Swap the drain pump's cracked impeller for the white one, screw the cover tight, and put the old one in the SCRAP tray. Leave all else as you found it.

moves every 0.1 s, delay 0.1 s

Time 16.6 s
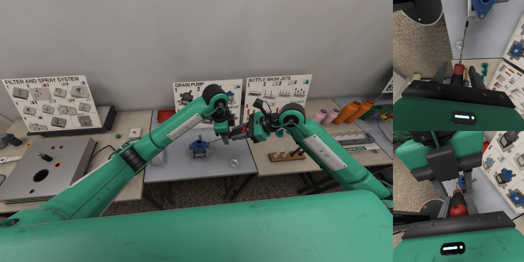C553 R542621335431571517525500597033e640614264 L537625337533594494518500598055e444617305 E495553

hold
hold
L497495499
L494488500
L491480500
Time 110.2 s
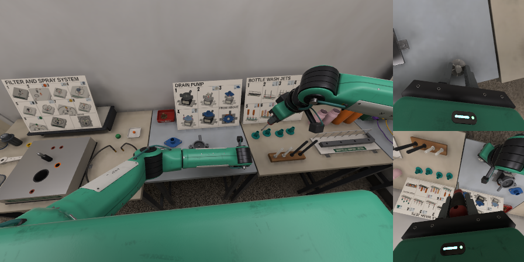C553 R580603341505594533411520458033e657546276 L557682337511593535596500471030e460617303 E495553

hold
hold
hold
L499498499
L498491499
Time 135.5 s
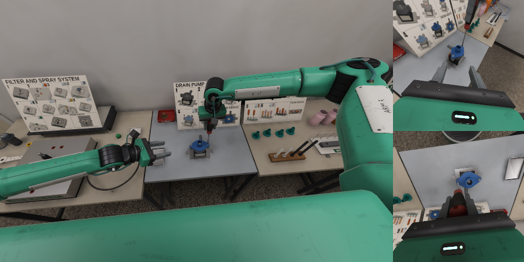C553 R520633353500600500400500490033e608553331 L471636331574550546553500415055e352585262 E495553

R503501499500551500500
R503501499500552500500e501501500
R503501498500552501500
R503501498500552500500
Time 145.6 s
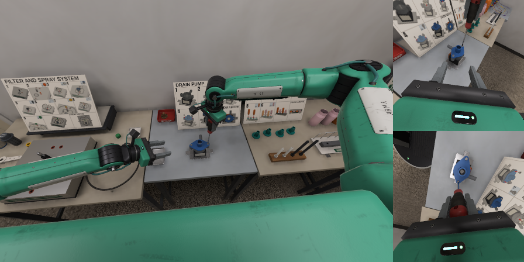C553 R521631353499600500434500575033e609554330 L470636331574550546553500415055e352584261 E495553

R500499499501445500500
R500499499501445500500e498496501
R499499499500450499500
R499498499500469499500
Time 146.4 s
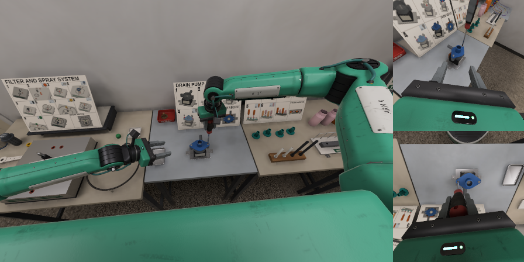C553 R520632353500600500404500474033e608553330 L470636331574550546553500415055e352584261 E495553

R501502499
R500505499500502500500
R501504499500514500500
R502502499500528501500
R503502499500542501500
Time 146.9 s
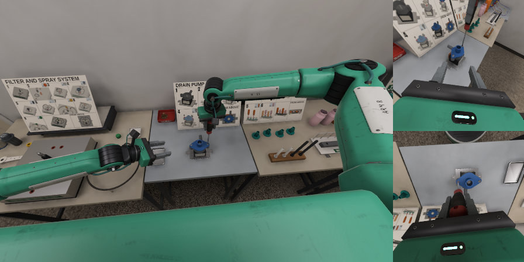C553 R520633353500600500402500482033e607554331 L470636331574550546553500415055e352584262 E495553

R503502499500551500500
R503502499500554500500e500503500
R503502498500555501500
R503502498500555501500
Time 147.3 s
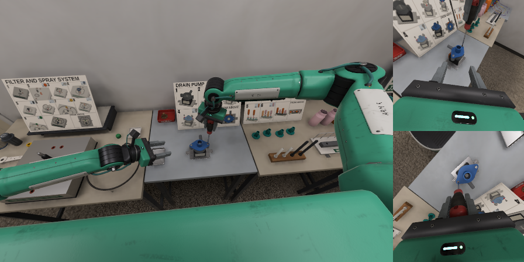C553 R520633353500600500414500551032e608556330 L470636331574550546553500415055e352585262 E495553

R503502498500555501500e502504499
R502502497499555500500
R501502497499555500500
R501502496500555500500
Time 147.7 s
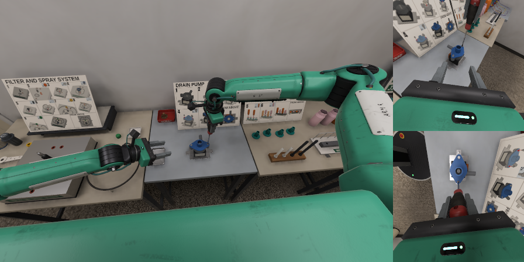C553 R521633353500600500480500598032e609557330 L470636331574550546553500415055e352584262 E495553

R501502496500555501500e499504500
R501502497499555501500
R500502497499555501500
R500502497499555501500
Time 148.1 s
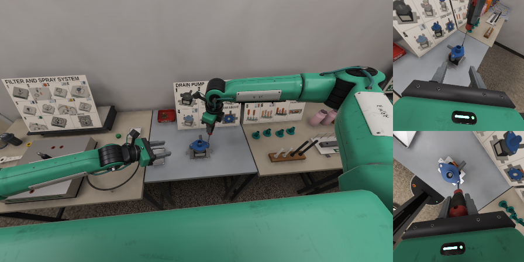C553 R521633352500600500559500581032e610558330 L470636331574550546553500415055e352584262 E495553

R499502497499555501500
R499502497499556501500e499505500
R499502498499555501500
R499502499499555501500
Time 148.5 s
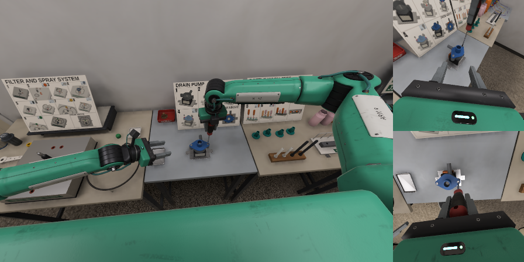C553 R520633351500600501599500510032e610561329 L470637331574550546553500415055e352585262 E495553

R499502499499555501500
R499502499499555501500e496507501
R499502499499555501500
R499502500499555501500
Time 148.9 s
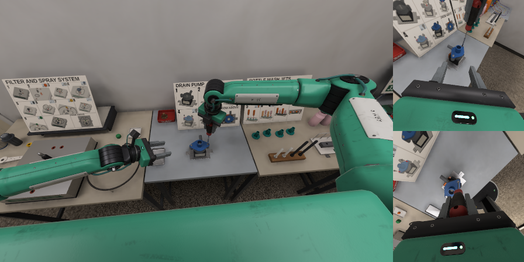C553 R520633352500600500575500433032e609563329 L470637331574550546553500415055e352585262 E495553

R500501500499551501500
R500499499500532501500
R501496499500509501500
R501495498500488500500e499495501
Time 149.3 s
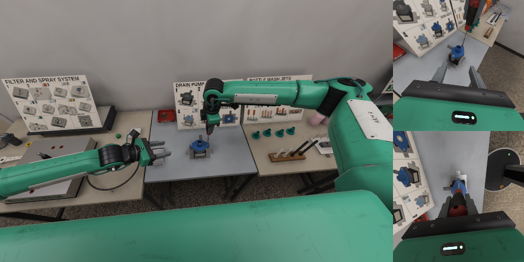C553 R519633352500600500516500401032e609566329 L470636331574550546553500415055e352584262 E495553

R501497498500472500500e500493501
R501499497500459500500
R502499498500450500500
R502499498501447500500
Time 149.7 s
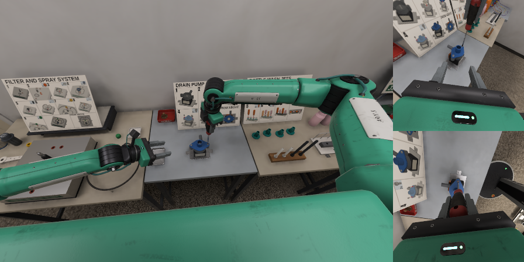C553 R520632351500600500551500414033e609563329 L470636331574550546553500415055e352584262 E495553

R502499498501446500500e499493501
R502499499501446499500
R502499499501446499500
R503499499500446500500
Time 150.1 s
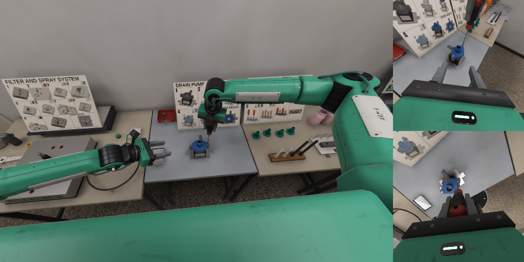C553 R520632351500600500598500479033e609561329 L470636331574550546553500415055e352584261 E495553

R503498499500445500500
R503499500501445500500e498494501
R502499500501446500500
R501499500500446500500
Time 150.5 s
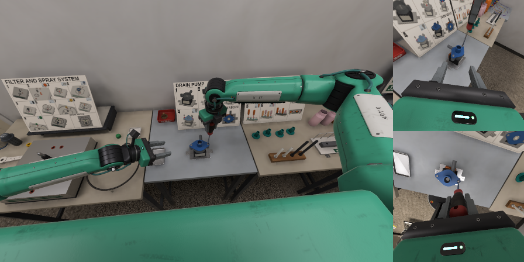C553 R521632351500600500581500559033e610559329 L470636331574550546553500415055e352584261 E495553

R501499501500446499500
R501499501501446499500
R501498501501445500500e498496501
R500498501500445500500
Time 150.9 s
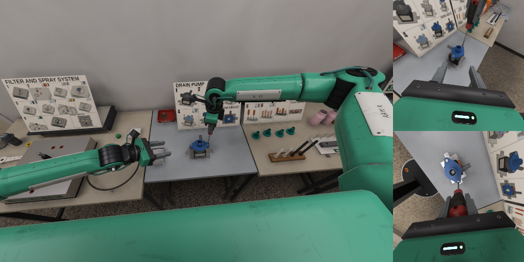C553 R521632352500600500512500599033e610558329 L470636331574550546553500415055e352584261 E495553

R500499500500446500500
R500500499500446500500e495497502
R499499500500446499500
R499499500501446499500
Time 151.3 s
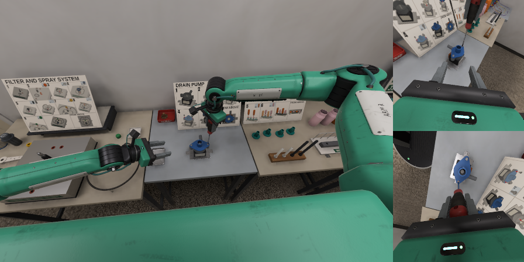C553 R521632353500600500434500575033e609556330 L470637331574550546553500415055e352585261 E495553

R499499499501445500500
R499499499500445500500
R500499499500450499500e497495502
R500499499500469500500
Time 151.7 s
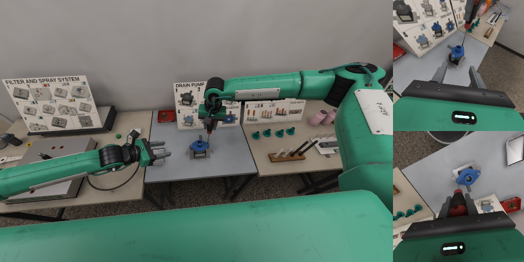C553 R520633353500600500400500501033e608556330 L470637331574550546553500415055e352585261 E495553

R500498499500489500500
hold
hold
R500502498
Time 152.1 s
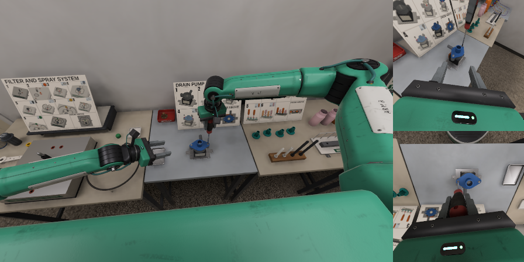C553 R520632353500600500404500474033e608554330 L471636331574550546553500415055e352584261 E495553

R500505499500502500500
R501503499500514500500
R502501499500529501500
R502501499500542501500
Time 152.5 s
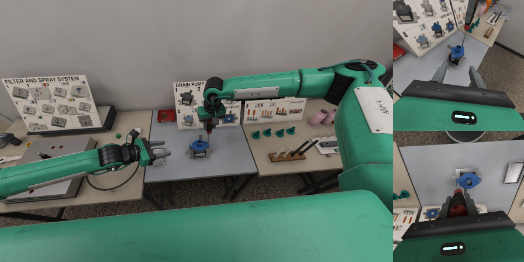C553 R520633353500600500402500483033e607554331 L470636331574550546553500415055e352584262 E495553

R503501499500550501500
R503501498500554501500e502503499
R503501498500555501500
R502501498499555501500
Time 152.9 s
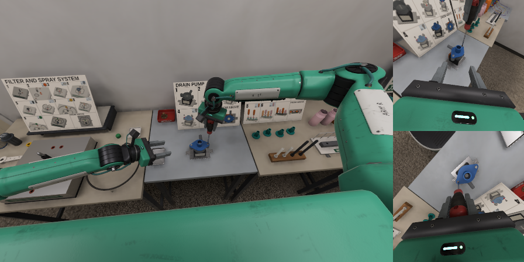C553 R520633353500600500414500551032e608556330 L470636331574550546553500415055e352584262 E495553

R502501497499555501500
R502501497500555500500
R502501497499555500500e500502500
R501501497499555501500
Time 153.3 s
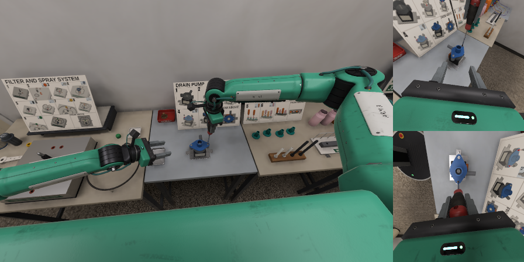C553 R521633353500600501480499598032e609558329 L470636331574550546553500415055e352584262 E495553

R501501496500555501500
R500501496499555500500
R500501497499555501500
R500501497499555501500e499505500
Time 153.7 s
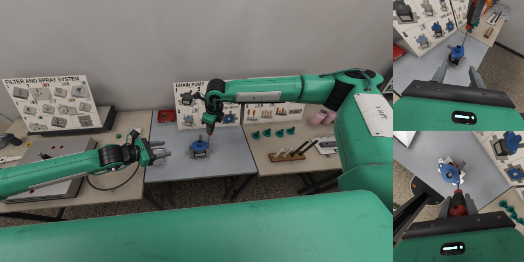C553 R521633352500600501560500580032e610560329 L470636331574550546553500415055e352585262 E495553

R499501497499555501500
R499501497499555501500
R499501498499555501500
R499501498499555501500e496506501
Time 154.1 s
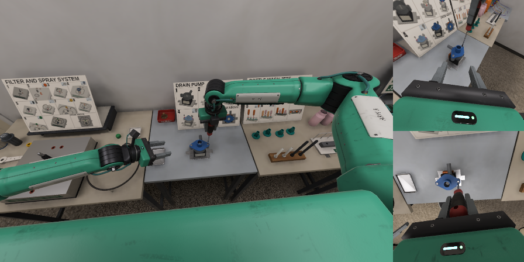C553 R520633351500600501600500510032e610562329 L470636331574550546553500415055e352585262 E495553

R498501499499555501500
R499501499499554501500
R499501500499554501500
R499501500499555501500e498507500
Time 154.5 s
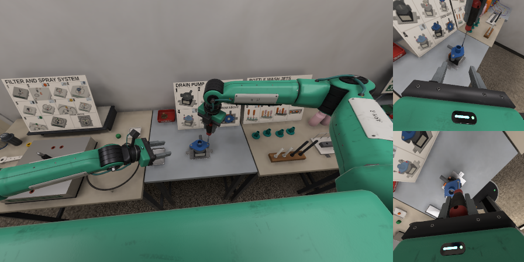C553 R520633351500600501574500433032e609564329 L470636331574550546553500415055e352584262 E495553

R500501500499552501500
R500498499500532501500
R500496498500510501500
R501495498500495501500
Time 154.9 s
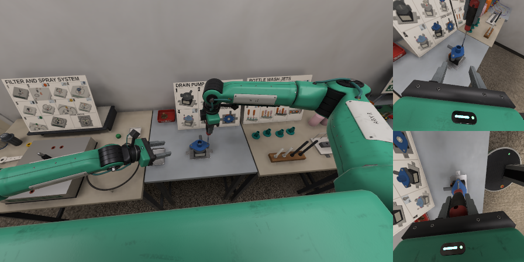C553 R519633352501600500515500401032e609566329 L470637331574550546553500415055e352585261 E495553

R501497498500484501500
R501498498500469500500
R501499498500455499500e498493502
R502499498500450499500
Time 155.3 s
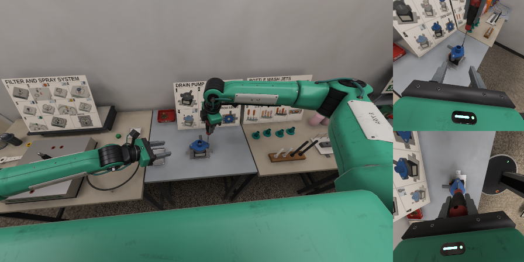C553 R519632351500600500539500408033e609566329 L470636331574550546553500415055e352585262 E495553

R502499498501449500500
R502499498501449500500
R503499499501449500500e499493501
R503499499500449500500
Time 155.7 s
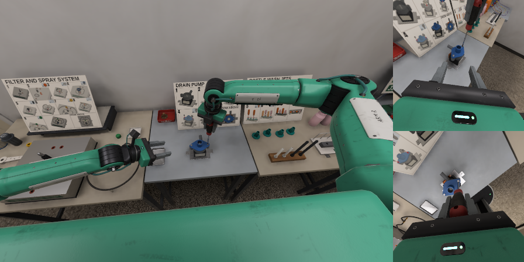C553 R520632351500600500592500462033e610563329 L470637331574550546553500415055e352585261 E495553

R502498499500449500500
R502499499501449499500
R502499500501449500500
R502499500500449500500
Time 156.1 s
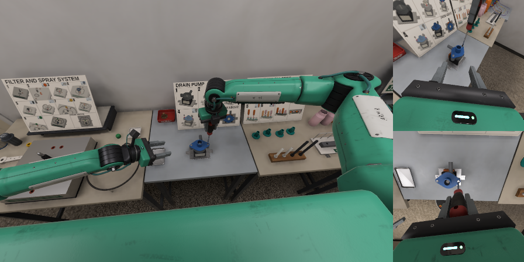C553 R521632351500600500592500538033e610561329 L470636331574550546553500415055e352584261 E495553

R502499500500449500500e499494501
R502499501501449500500
R501498501501449500500
R501499500500449499500
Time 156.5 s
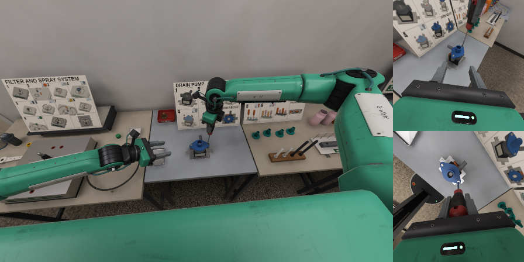C553 R521632352499600500539500592033e610559329 L470636331574550546553500415055e352584261 E495553

R500499500500452499500
R500499500500470500500
hold
hold
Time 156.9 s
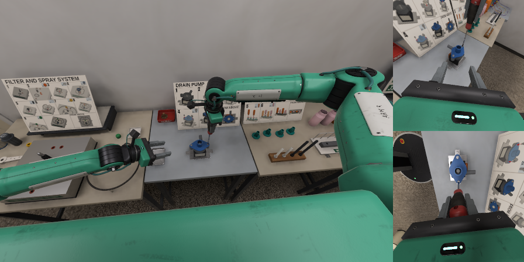C553 R521632352500600500475500597033e610558329 L470636331574550546553500415055e352584261 E495553

R501499499501500500500
hold
hold
R501499500
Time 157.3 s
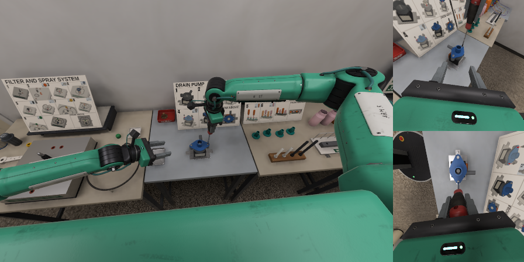C553 R521632352500600500474500597032e610558329 L470636331574550546553500415055e352584261 E495553

hold
R501502500
R501504500500501500500
R501503499500507500500e498500501
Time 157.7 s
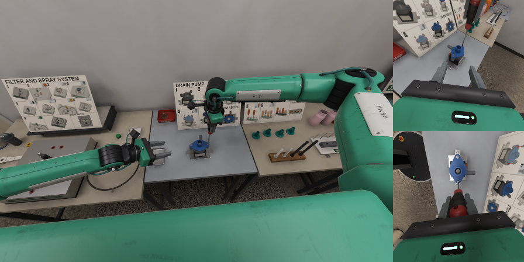C553 R521633353500600500474500597033e610558329 L470636331574550546553500415055e352585262 E495553

R501501499501516500500
R501501498500531500500
R501501498500544500500
R501501497500549500500
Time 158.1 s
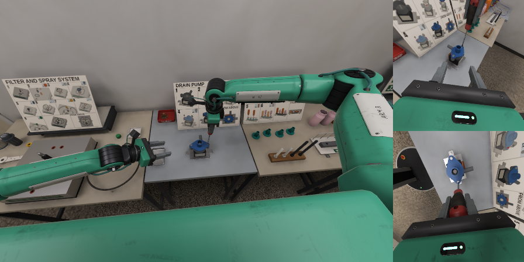C553 R521633353500600500509500600032e610559329 L470637331574550546553500415055e352585262 E495553

R501501497500551500500e500503500
R500501497500551500500
R500501497500551500500
R499501498500551500500
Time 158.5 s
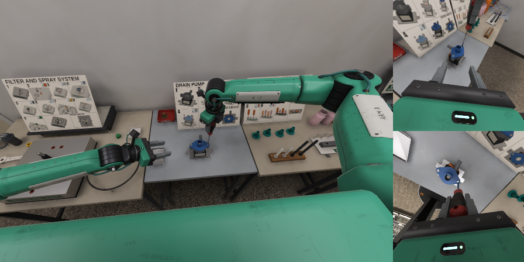C553 R521633352500600500576500565032e610560329 L470636331574550546553500415055e352584262 E495553

R499501498500552501500
R499501498500552501500e499505500
R499501499500551501500
R499501499500551501500
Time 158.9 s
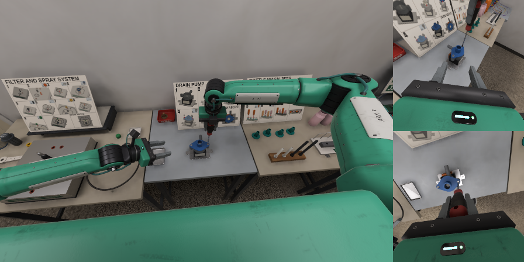C553 R520633352500600500600500493032e609563329 L470636331574550546553500415055e352584262 E495553

R499501499500548501500
R499501500500531500500
R500501500500512500500
hold
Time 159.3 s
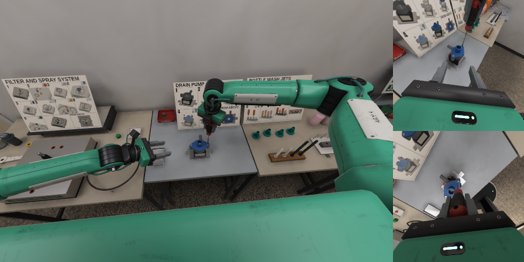C553 R520633352501600500582499443032e609565329 L470636331574550546553500415055e352584262 E495553

hold
R501501499501498501500
R501500499501495501500
R501496499
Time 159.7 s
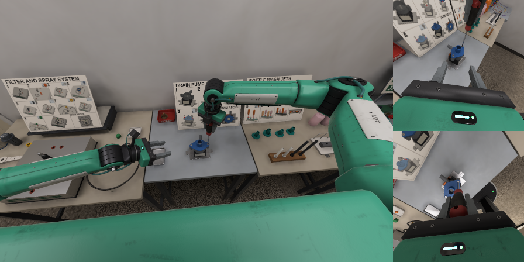C553 R520633352500600500583500445032e609565329 L470636331574550546553500415055e352584262 E495553

R500491499500498500500e500493501
R500488499
R499487497500496500500
R497485495501479500500
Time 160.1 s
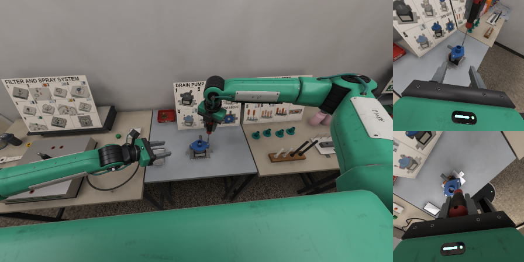C553 R520630351500600500585500448032e609563329 L470637331574550546553500415055e352584261 E495553

R493484493501460500500
R489487491500452500500
R487491490500451500500
R486494491500451500500e487493506
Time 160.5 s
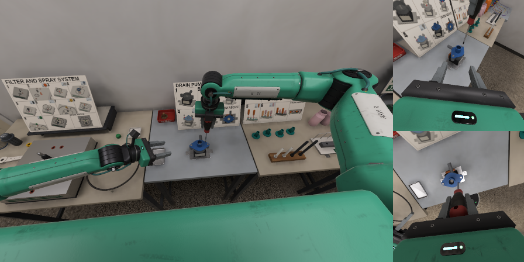C553 R516624349500600500600500504033e607560330 L470636331574550546553500415055e352585262 E495553

R484495493500450499500
R483496497501450500500
R482498499501451500500
R482499502500451500500
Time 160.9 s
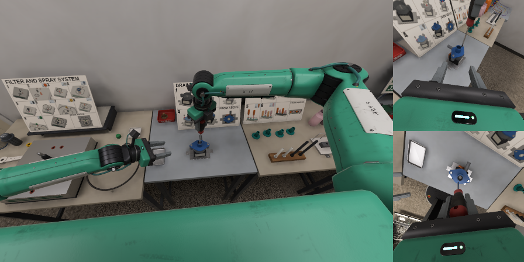C553 R508623347500600500569500572033e601557333 L471637331574550546553500415055e352585261 E495553

R483501504500450500500
R484503505501450500500
R486506505501450500500e482498505
R491509504500451500500
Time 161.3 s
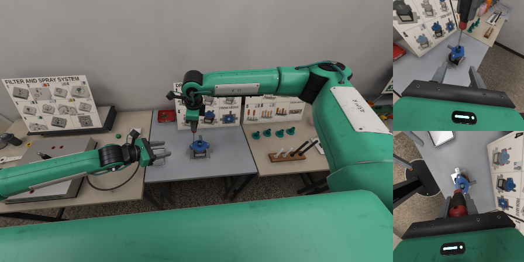C553 R500624349500600500500500600033e593558336 L471637331574550546553500415055e352585261 E495553

R496510502500451500500
R499509501501450500500
R500505500501450500500
R500501500500450500500
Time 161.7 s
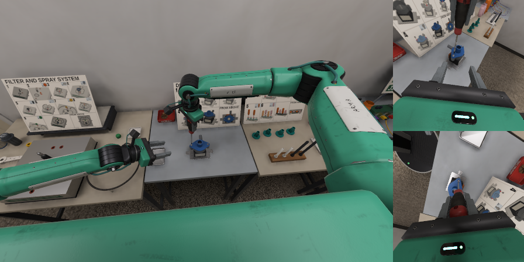C553 R498628350500600500431500572033e589558337 L471636331574550546553500415055e352584261 E495553

R499499500500450500500
R499499499500451500500
R500499499501451500500
R500498499501450500500
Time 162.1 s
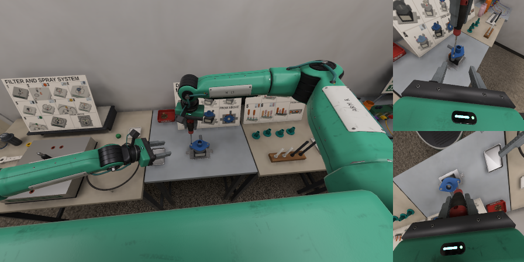C553 R497629351500600500400500505033e589558337 L471636331574550546553500415055e352584261 E495553

R500498498500450499500e497494501
R500499498500450499500
R499499498501453500500
R500499498501465500500
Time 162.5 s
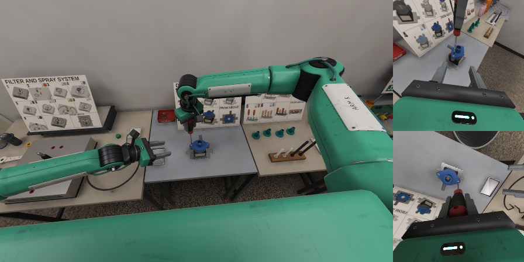C553 R497629351500600500424500435033e588556337 L471636331574550546553500415055e352584261 E495553

R501499498500479500500
R501499499500491500500
R501499499
hold
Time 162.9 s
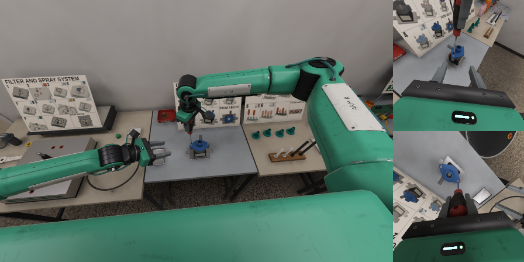C553 R497629350500600500445500416032e587556337 L471636331574550546553500415055e352584261 E495553

R501499499500500500500
hold
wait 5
R502503500500522500500
R502508501500541501500
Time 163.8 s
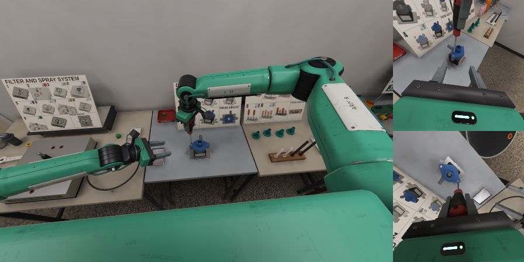C553 R497629350500600500441500419032e587556337 L471636331574550546553500415055e352584261 E495553

R502508501500530501500
R502506500500511500500
R502503499500508500500
R502501499500516500500
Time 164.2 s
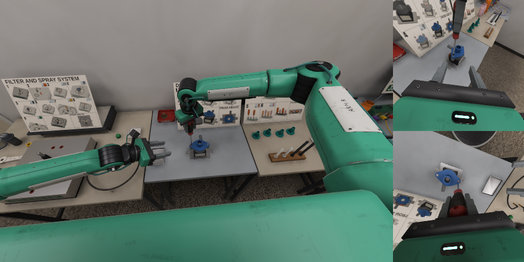C553 R497632351500600500415500447032e587559337 L470636331574550546553500415055e352584261 E495553

R502501499500532501500
R503501500500546501500e500501500
R503501499500552501500
R503501499500553500500
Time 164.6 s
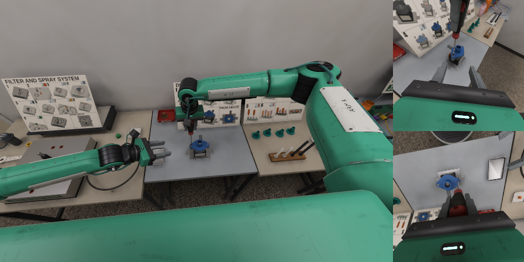C553 R497632351500600500400500498032e588558337 L471636331574550546553500415055e352584262 E495553

R503501499500554500500
R504501498500554501500
R504501497500554501500
R503501497500554500500
